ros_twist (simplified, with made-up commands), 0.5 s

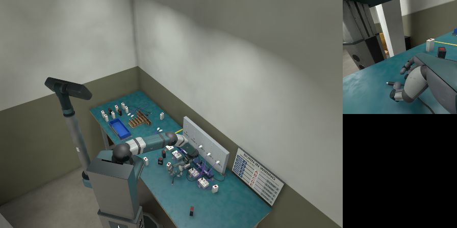R 287 -279 42, -77 1 -64, 1 100 0, 15, tips 17 26 106, 17 68 107, 6 43 74. Base. Camera -802 -495 1617, 74 17 -65, 23 -97 1

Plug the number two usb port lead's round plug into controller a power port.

twist: {linear: {x: -0.001, y: 0.000, z: -0.017}, angular: {x: 0.00, y: 0.00, z: 0.00}}
gripper: {position: 0.015}
thumb: {thumb_x: 0.000, thumb_y: 0.000, thumb_z: 0.000}
index: {index_x: 0.000, index_y: 0.000, index_z: 0.000}
middle: {middle_x: 0.000, middle_y: 0.000, middle_z: 0.000}
cmd_vel: {linear: {x: 0.000, y: 0.000}, angular: {z: 0.000}}
